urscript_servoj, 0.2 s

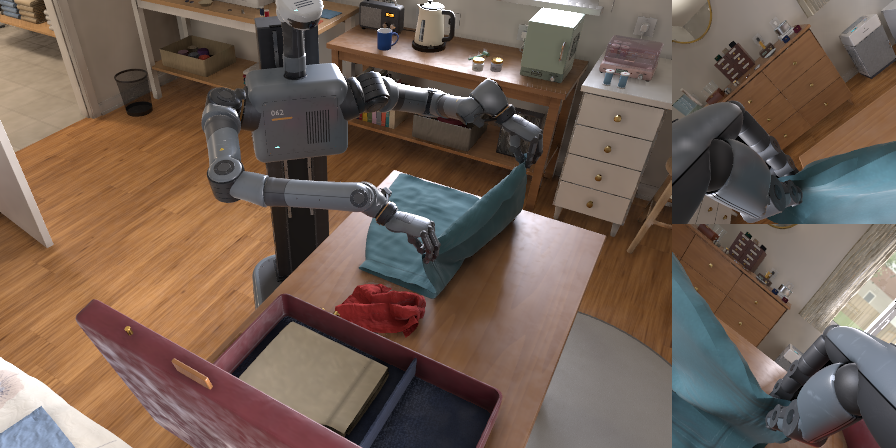R joints 77 20 -67 77 -135 33 -143, 581 252 113, 29 34 -89, 58 68 45, 2, tips 16 34 124, 24 51 125, 6 54 127, -13 48 121. L joints -38 55 50 132 39 -79 47, 363 606 201, 16 18 -97, -67 -70 -24, 0, tips 17 -34 124, 24 -51 125, 6 -50 126, -13 -48 121. Torso joints 529. Base. Camera 1591 -176 1054, -77 14 -62, 20 98 -2
servoj([1.3398, 0.3566, -1.1761, 1.3395, -2.3536, 0.5832, -2.4991]) # right
rq_move(250) # right
set_thumb([0.016, 0.034, 0.124]) # right
set_index([0.024, 0.051, 0.125]) # right
set_middle([0.006, 0.054, 0.127]) # right
set_ring([-0.013, 0.048, 0.121]) # right
servoj([-0.6584, 0.9596, 0.8695, 2.3111, 0.6731, -1.3787, 0.8177]) # left
rq_move(255) # left
set_thumb([0.017, -0.034, 0.124]) # left
set_index([0.024, -0.051, 0.125]) # left
set_middle([0.006, -0.050, 0.126]) # left
set_ring([-0.013, -0.048, 0.121]) # left
set_torso([0.529])
set_base([0.000, 0.000, 0.0000])

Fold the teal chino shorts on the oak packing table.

servoj([1.3479, 0.3588, -1.1825, 1.3118, -2.3177, 0.5631, -2.5272]) # right
rq_move(255) # right
set_thumb([0.021, 0.071, 0.107]) # right
set_index([0.022, 0.028, 0.114]) # right
set_middle([0.006, 0.039, 0.119]) # right
set_ring([-0.012, 0.048, 0.121]) # right
servoj([-0.6391, 0.9859, 0.8477, 2.2941, 0.6708, -1.3816, 0.8341]) # left
set_thumb([0.022, -0.071, 0.106]) # left
set_index([0.022, -0.028, 0.114]) # left
set_middle([0.006, -0.037, 0.119]) # left
set_ring([-0.012, -0.048, 0.121]) # left
set_base([-0.005, 0.000, 0.0088])
